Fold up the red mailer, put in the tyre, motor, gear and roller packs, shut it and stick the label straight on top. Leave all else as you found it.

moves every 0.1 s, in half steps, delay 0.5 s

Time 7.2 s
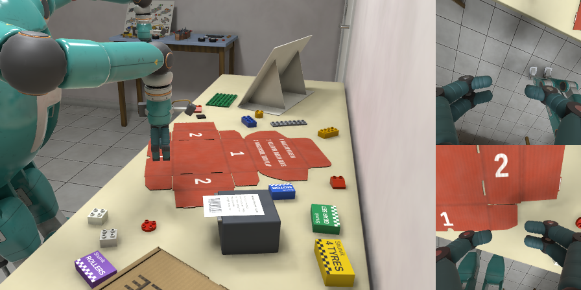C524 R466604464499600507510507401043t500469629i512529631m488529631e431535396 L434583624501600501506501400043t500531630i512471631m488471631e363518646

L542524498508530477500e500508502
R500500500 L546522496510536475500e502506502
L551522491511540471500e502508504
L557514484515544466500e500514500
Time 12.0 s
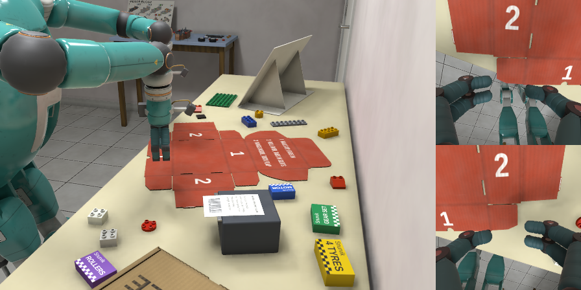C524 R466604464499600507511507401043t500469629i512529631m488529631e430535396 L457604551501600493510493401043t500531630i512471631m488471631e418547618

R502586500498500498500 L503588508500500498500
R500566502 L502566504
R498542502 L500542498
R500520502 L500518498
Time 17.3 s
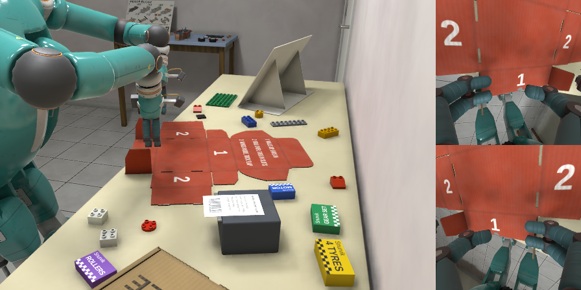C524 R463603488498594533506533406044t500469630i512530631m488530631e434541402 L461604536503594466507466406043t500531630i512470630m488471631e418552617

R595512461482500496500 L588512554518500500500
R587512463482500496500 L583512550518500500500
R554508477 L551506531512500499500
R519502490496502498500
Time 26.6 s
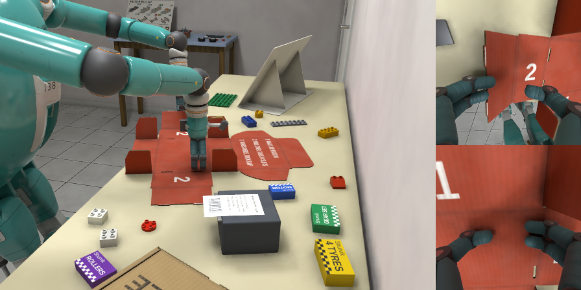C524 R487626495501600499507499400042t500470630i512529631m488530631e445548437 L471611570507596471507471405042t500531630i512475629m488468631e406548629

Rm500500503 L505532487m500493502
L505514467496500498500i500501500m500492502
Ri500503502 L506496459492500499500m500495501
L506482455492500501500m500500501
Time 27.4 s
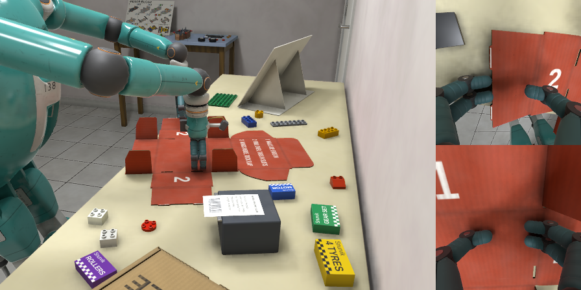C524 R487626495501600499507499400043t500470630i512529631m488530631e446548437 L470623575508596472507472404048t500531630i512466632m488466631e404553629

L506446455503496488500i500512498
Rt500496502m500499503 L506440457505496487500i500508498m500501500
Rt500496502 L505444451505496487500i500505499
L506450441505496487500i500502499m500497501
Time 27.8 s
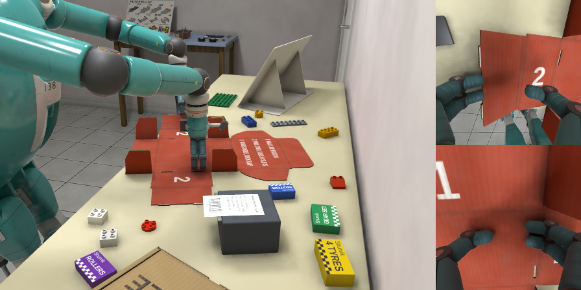C524 R487626495501600499507499400043t500471630i512530631m488530631e445548437 L471616571511595472507471405052t500531630i512462631m488461631e404550629

Ri500503502 L508456433503496488500
L509464427503498488500i500499500
Rm500500503 L508474419497498488500i500498500m500499500
L510482413489496491500i500498501
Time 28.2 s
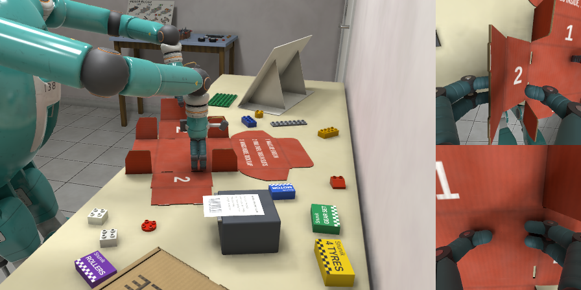C524 R487627495501600499507499400043t500470629i512529631m488529630e445548437 L471602559522594475507473404040t500531630i512476629m488473630e408546628

L508494413483496492500i500498501
R498526500i500504502 L508506419477498492500i500497501
L509520425469500495500
L510530433465500495500m500501500
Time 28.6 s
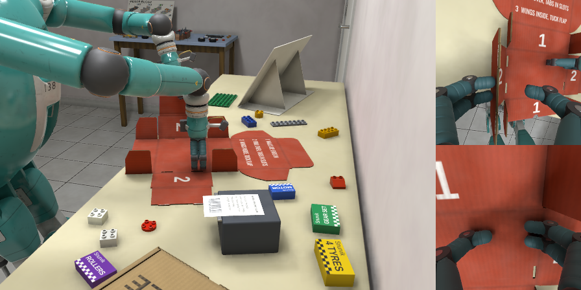C524 R487627495501600499507499400043t500469629i512529631m488529630e445548437 L473594546531592477507474404041t500531630i512475629m488471631e416546621

L505520471476500498500m500501500
Rt500496503m500501503 L501494536496500500500i500499500
L498476583512500503500
Ri500505502 L495472597517502504500
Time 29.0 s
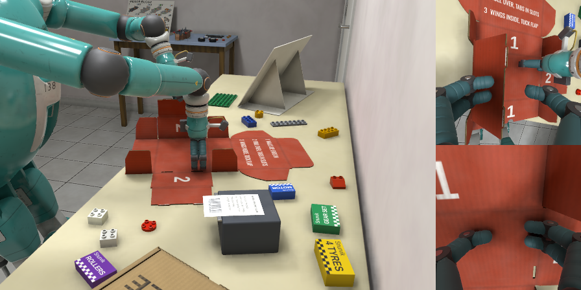C524 R487627495501600499507499400043t500469629i512529631m488529630e445548437 L474593527537586465507460409043t500531630i512472630m488470631e420554613

L495480595515502505500
L497490597510502503500
R498510502502500502500 L487498596509502505500
R499482508 L470500587509502507500
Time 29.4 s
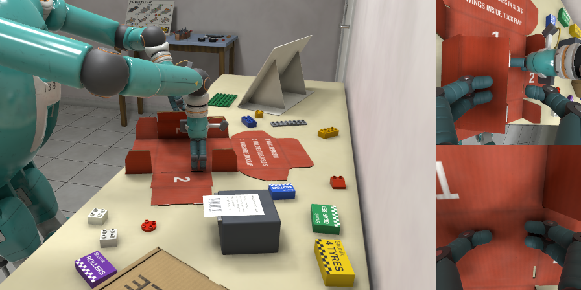C524 R487627495501600499507499400043t500469629i512529630m488529630e446548437 L474594526538582456506450413043t500531630i512471630m488471630e415554618

R499470528504500504500 L446494568513502511500e454454541
R499474552508500503500t500501499i500499499m500499499 L422484546519504514500
R497494569508500503500t500503498i500497499m500499498 L411488515521504514500
R495506575509500505500i500496499 L414502484523502510500
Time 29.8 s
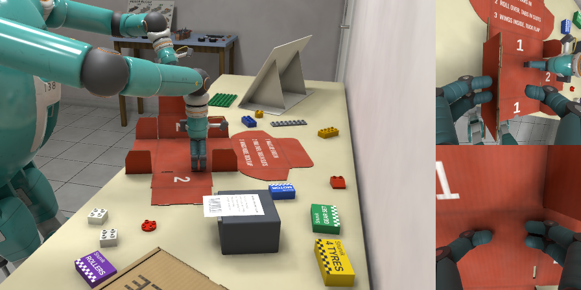C524 R487626495501600499507499400044t500469630i512530631m488530631e446548437 L472590550534587464506460409043t500531630i512471630m488471630e406546630

R498522560509500505500 L424518457523502506500
R499550534t500501499m500500499e492524539 L437530434520500500500
R499554510e492522525 L455548428520498496500
R498534504i500500501 L475568432524498494500
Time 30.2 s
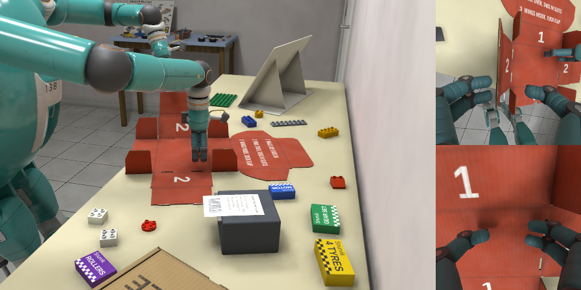C524 R487622503499600503507503400048t500467631i512533632m488530632e446547443 L459588561527592473507470405043t500531630i512471630m488471630e399537636

Ri500501503 L493564452520500494500
Ri500502504m500502504 L502534478
Ri500502505
Ri500502506m500502505 L502500504500500500500
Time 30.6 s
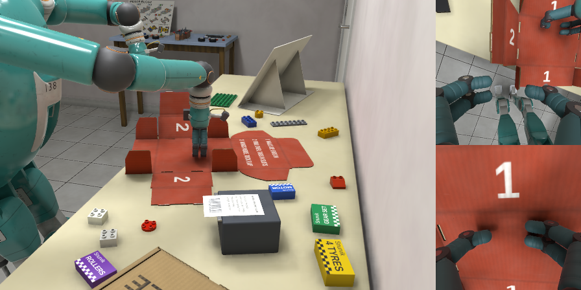C524 R487626514496600507507507400043t500469630i512529629m488529629e445550452 L444592550526596488507485401043t500531630i512471630m488471630e410543627

Ri500503507m500502506
hold
R498528502i500503507m500502506
Ri500503507m500503506
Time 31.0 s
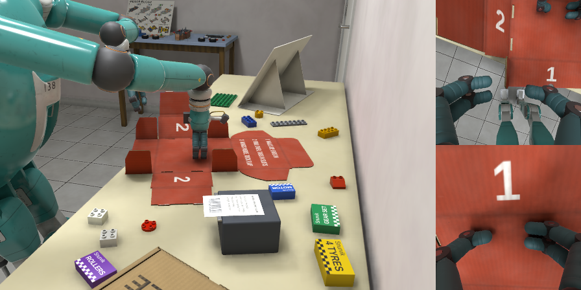C524 R487627514497600506506506400042t500470629i512528627m488529627e445550453 L441601542530595498507496400043t500531630i512471630m488471630e417551618

Ri500504507m500503506 L508502501
Ri500504507m500503506
Ri500504507m500504506 L506502501
Ri500504508m500504507
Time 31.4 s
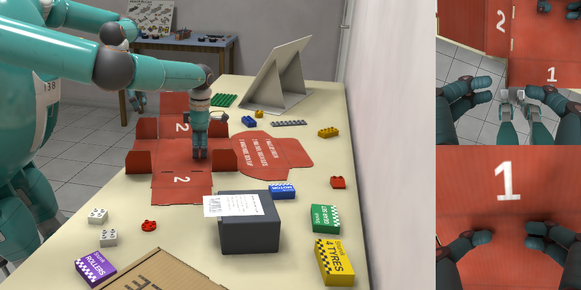C524 R487627514497600505506506400042t500470629i512529628m488529628e445550453 L441601542530595498507496400043t500531630i512471630m488471630e417550618

Ri500505508
L504504502t500496500i500503500m500503500
L508518501t500494500i500505500m500505500
Ri500506507m500505506 L512536503
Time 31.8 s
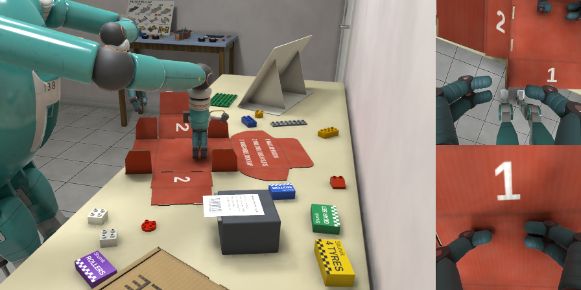C524 R487626514498600505506506400042t500470629i512529629m488529629e445550453 L442601542530595498507496400043t500531630i512471630m488471630e417551618

L514544503i500505500m500505500
L514544503t500498500i500505500m500505500
L514544503i500505500m500505500
Rm500505505 L514544503t500497499i500505500m500505500
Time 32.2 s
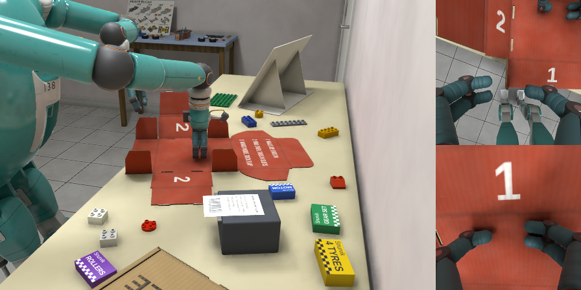C524 R487626514498600505506505400042t500470629i512529630m488529631e445549453 L442604543530595498507496400036t500527630i512474630m488474630e417551618

Ri500507506 L510530501t500497499i500505500m500505500
Lt500496500i500505500m500505500
Rm500505505 Lt500496500i500505500m500505500
Rm500505505 Lt500496500i500505500m500505500
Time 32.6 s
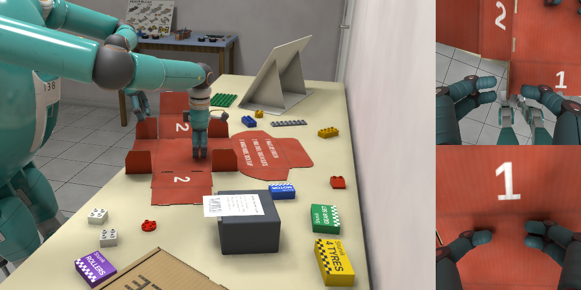C524 R487626514498600505506505400043t500470629i512529631m488529631e445549453 L444612543530595498507496400029t500525630i512478630m488479630e415556618

Lt500496500i500505500m500505500
Lt500496500i500505500m500505500
R498534500506498503500 Lt500496500i500505500m500505500
Lt500496500i500505500m500505500
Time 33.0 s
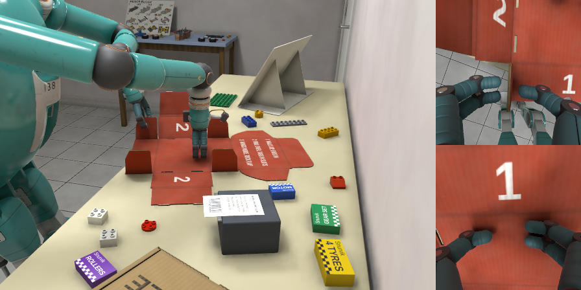C524 R487626514498600505506505400043t500470629i512530631m488530631e445549453 L445616543530595498507496400020t500521630i512484630m488484630e414558617

Lt500496500i500505500m500505500
Rm500505504 L506500501500500502500t500495500i500505500m500505500
L524492498507500511500t500495500
Ri500506506m500504504 L544484496516500521500t500498500i500501500
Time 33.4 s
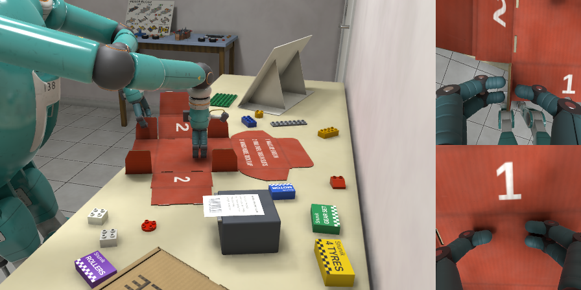C524 R487626514498600506506506400044t500469629i512530631m488530631e445549453 L445616543530595498507496400010t500516630i512490630m488490630e414558618

L558484496516500525500t500497497i500503498m500502498
L560490500510498525500t500493494i500507495m500506495
L561500504504498524500t500490492i500509494m500509494
L561510504500498524500m500508495
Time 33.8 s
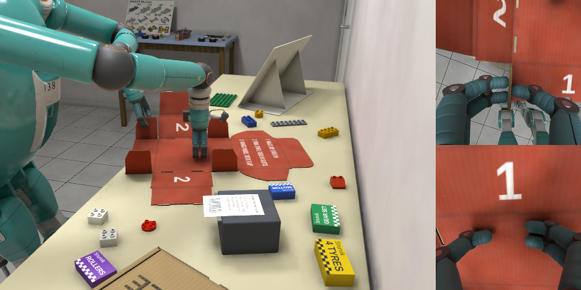C524 R487626514498600506506506400044t500469629i512530631m488531631e445549453 L446615543527596500507498400000t500512630i512494631m488495631e416557616

L561518504498498522500t500490494i500510494m500508496
L557526505498498520500i500509494m500508497
Rm500503504 L541522504499498514500
Ri500505506
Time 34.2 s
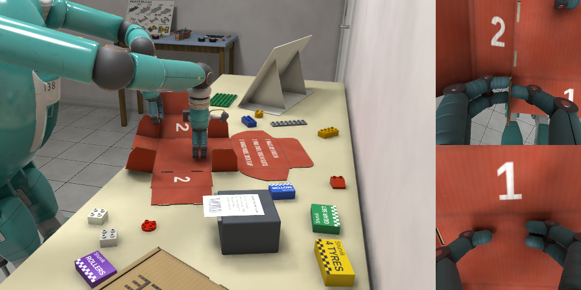C524 R487626514498600506506506400044t500469629i512530630m488530631e445549453 L456613543509599509507508401000t500511629i512495631m488495629e424553607

hold
hold
L494492499501500490500t500494497i500505497m500504499
L478480496500500482500t500499500i500501500m500501500
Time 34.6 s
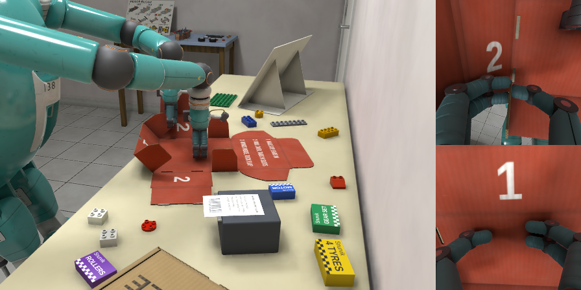C524 R487626514498600506506506400044t500469629i512530630m488530631e445549453 L465617543493599508507508401000t500511629i512495631m488496629e428553601

L462472498500500478500t500501500i500499500m500499500
L448466499497500474500t500503499i500497500m500498499
L425472493494492476500t500504499i500496500m500496499
L410482485490480481500t500507499i500490499m500491499
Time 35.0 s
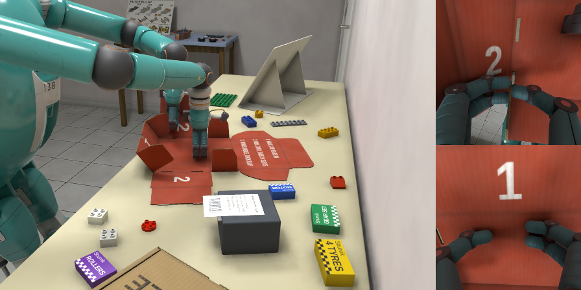C524 R487626514498600506506506400044t500469629i512530630m488530631e445549453 L463616543497600508507508401000t500511629i512496631m488495630e428553602

L416492466484460483500t500514501i500484499m500483500
L437496448481442488500t500516500i500479500m500483501
L469504429479424494500t500511500m500484501e518546442
L500510418478412498500e531532425
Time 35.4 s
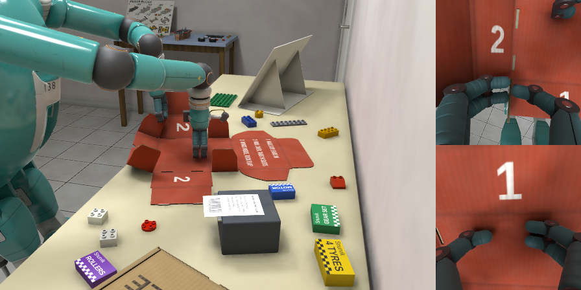C524 R487626514498600506506506400044t500469629i512530630m488530631e445549453 L452609542514599506510505401004t500514629i512493631m488493629e423552610

L514514414476406500500i500496500e532518420
L514516416476404500500e532510420
L514522420478406498500e527508421
L517532424480408496500e523504421
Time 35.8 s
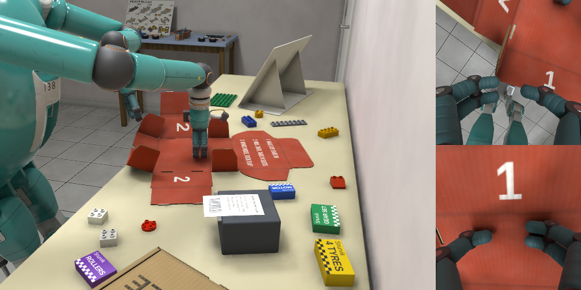C524 R487626514498600506506506400044t500469629i512530630m488530631e445549453 L438608531523597500548489413037t500529629i512474631m488476630e422560605

L518556442485428495500e510510439
Rm500503503 L519574464489452495500e494530460
L529556485493474495500e490524483
L542522500497490494500
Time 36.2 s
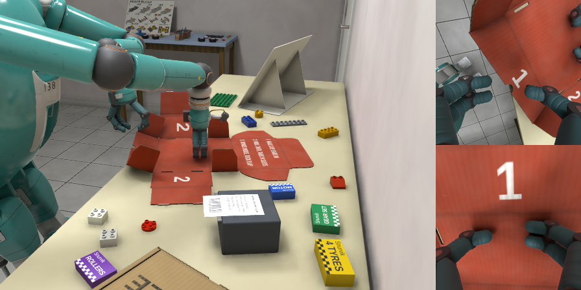C524 R487626514498600506506506400043t500469629i512530630m488530631e446549453 L440611513524597500592477467043t500530629i512470631m488471630e429563587

Ri500506506m500503504 L547492504
L539480504500502496500
L524484504
Lm500501500
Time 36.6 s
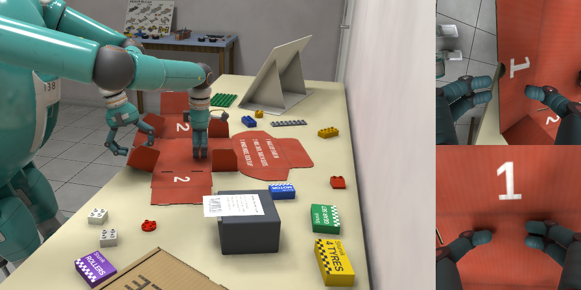C524 R487626514498600506506506400043t500469629i512530630m488530630e446549453 L444623504528596503596472507043t500530629i512470631m488471630e429567577

Li500501500
hold
L506500501t500495501i500501500m500501500
L512490501499500506500m500501500
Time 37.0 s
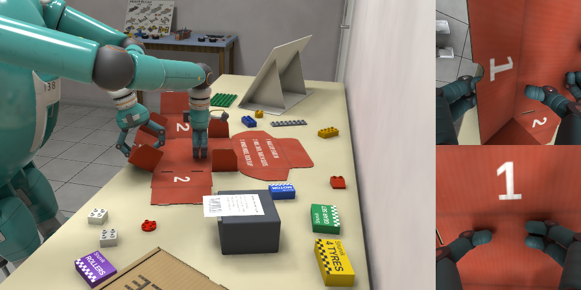C524 R487626514498600506506506400043t500469629i512530630m488530630e445549453 L452620505531595502595469507044t500530629i512470631m488469630e431564578

L518480502499500512500t500495500m500501500
L522482504499500514500i500501500m500501500
L522486504500500516500t500498500i500499500m500499500
L520490502500500516500
L518496502497500514500
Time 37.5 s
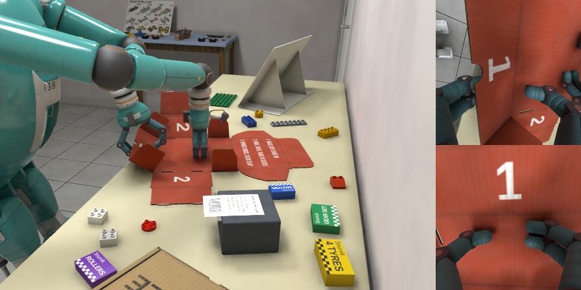C524 R487626514498600506506506400043t500469629i512530630m488530630e445549453 L452619505530595502595470507041t500527630i512469631m488469631e431563578

L516500502497500514500t500499500i500501500
L516502502497500514500
Ri500506507m500503505 L512502501499500514500t500504500m500502500
L508504501499500512500t500500499i500506499m500506499
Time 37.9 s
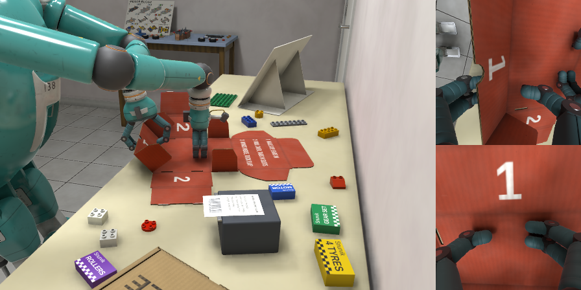C524 R487626514498600506506506400043t500469629i512530630m488530630e445549453 L455616505521598502598479507041t500525630i512467632m488467632e432561577

L504506502499500510500t500495496i500511497m500511497
L504506502499500510500t500488493i500516495m500516495
L508506501t500488494i500515495m500515495
L512506501t500490497i500513495m500513495
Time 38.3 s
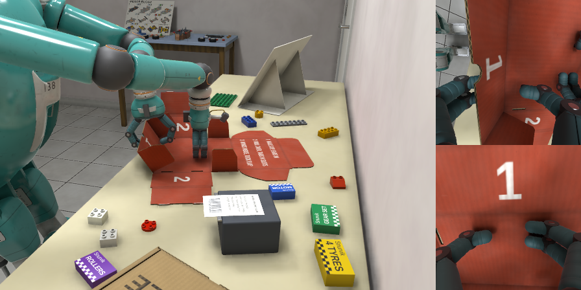C524 R487626514498600506506506400043t500469629i512530630m488530630e445549453 L457616505511599501599489507042t500524630i512465633m488464632e433560577

Ri500507506 Lt500494499i500510496m500510496
L508506501t500496500i500508497m500508497
L508506501t500496500i500507498m500508498
L506506501t500495499i500507498m500508498
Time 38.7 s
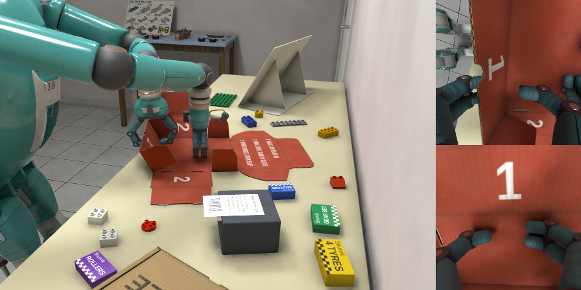C524 R487626514498600506506506400043t500469629i512530630m488529631e445549453 L457617505504600500600496507028t500518625i512473631m488472630e433560576

L506506501t500494499i500508499m500508499
Rm500504504 Lt500495499i500508499m500508499
Lt500495499i500508498m500508498
Lt500495499i500508498m500509498
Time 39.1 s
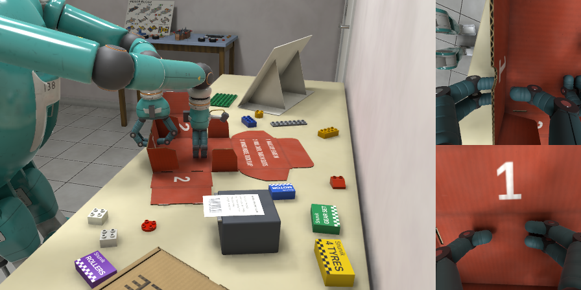C524 R487626514498600506506506400043t500469629i512530630m488530631e445549453 L458617505504600500600496507012t500510623i512481627m488481627e433560576

Li500508498
R498528498t500497502i500512508m500508506 Lt500495499i500509498m500509498
R497490494t500493507i500524517m500519516 Li500510497m500510497
R497448486502498504500t500481515i500531518m500530518 Lt500494498
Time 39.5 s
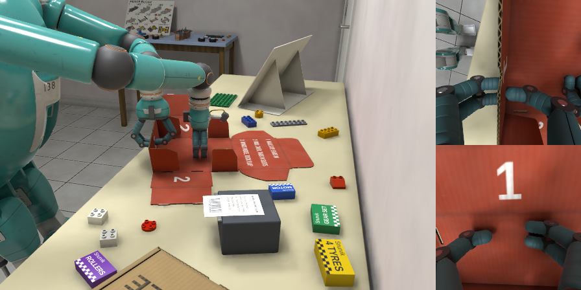C524 R487626514498600506507506400043t500469629i512530630m488530631e445549453 L457618505504600500600496507001t500504623i512486627m488486627e433560576

R500424460498500500500t500474514i500535512m500533512 Lm500511496
R502416440496500498500t500474509i500526501m500524502 Lt500493497i500510496
R501424428494498497500t500475503i500517498m500517498e505448429 Lt500493496
R505432423496492496500i500508499e499450426 Lt500492495i500510495m500511495
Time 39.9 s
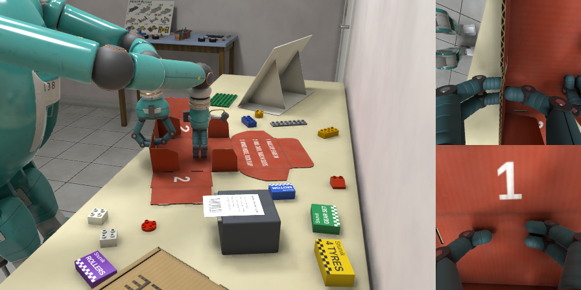C524 R487626514498600506507507400046t500468630i512531632m488531632e446549452 L457617505504600500600496507000t500503624i512487628m488486628e433560576

R513446426507468493500i500502500m500505500
R521458432521444492500t500495499m500501500
R526476437527430491500i500499500
R529484449531428489500
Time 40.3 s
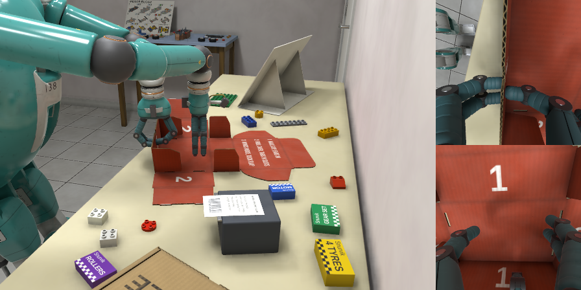C524 R487609505499600504507504400111t500440647i512569647m488567648e448539439 L459617505504600500600496507000t500503625i512487629m488487629e433560576

R528496461535428485500t500499500
R529506469536430480500
R528520479540436474500
R525532492543440470500
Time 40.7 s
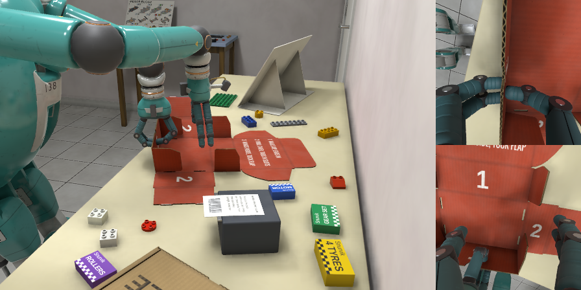C524 R491597488503599516542513410126t500426645i512574647m488574647e444534420 L459617505504600500600496507000t500503625i512488629m488487629e433560576

R524544498547444465500
R526548503549446465500
R525546506545452466500
R523542508541456468500
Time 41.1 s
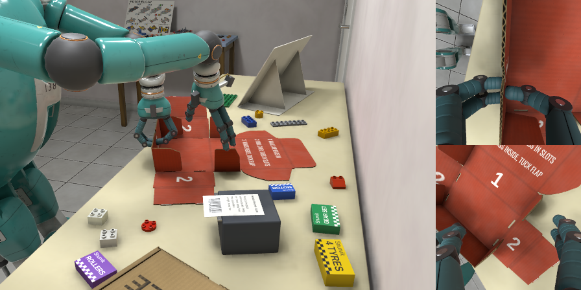C524 R496596483502592540579523443126t500425645i512574647m488574647e438542410 L459617505504600500600496507000t500503625i512488629m488487629e433560576

R517532504530466477500
R506518503515482489500
hold
hold
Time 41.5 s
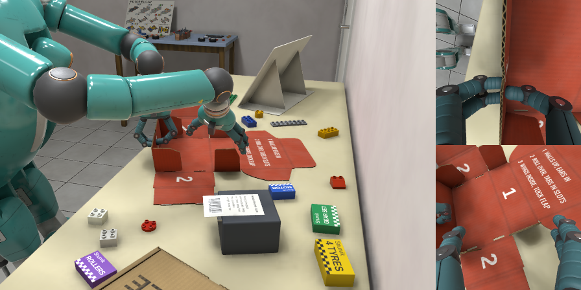C524 R501604483500572569598513486126t500425645i512574647m488574647e434557412 L459617505504600500600496507000t500503625i512488629m488487629e433560576

hold
hold
hold
R502504500
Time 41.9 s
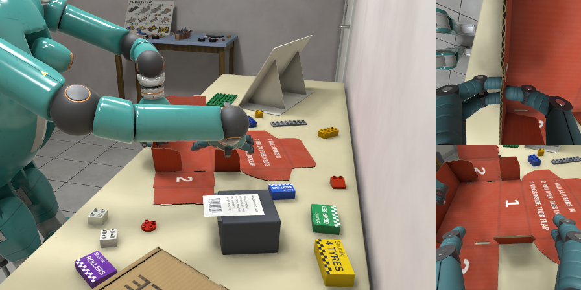C524 R504608484494558581600500507126t500425645i512574647m488574647e436561420 L459617505504600500600496507000t500503625i512488629m488487629e433560576

hold
R500504500
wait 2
R495528509500502500500
R486554517502502500500
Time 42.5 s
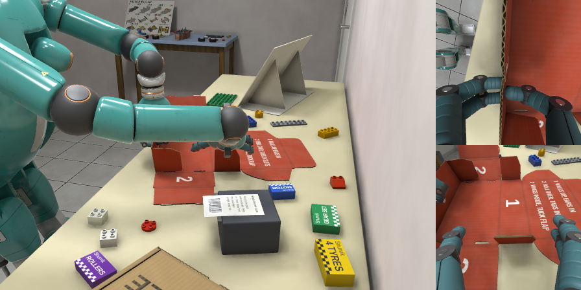C524 R504609484494559581600500507126t500425645i512574647m488574647e436561420 L459617505504600500600496507000t500503625i512488629m488487629e433560576

R480550518
R479526512
R474496505506500503500
R470476499515498507500
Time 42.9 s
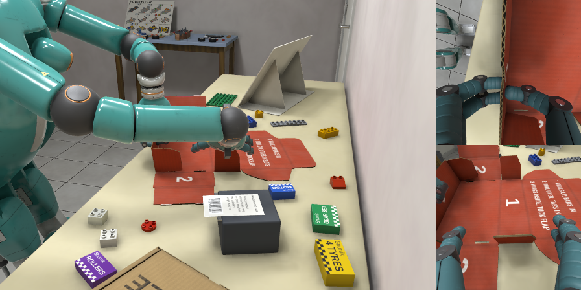C524 R504609484495559581600500507126t500425645i512574647m488574647e436562420 L459617505504600500600496507000t500503625i512488629m488487629e433560576

R472466497517498512500
R474464499516498519500m500496502
R472462497516500523500m500493503
R468464497516500523500m500490505
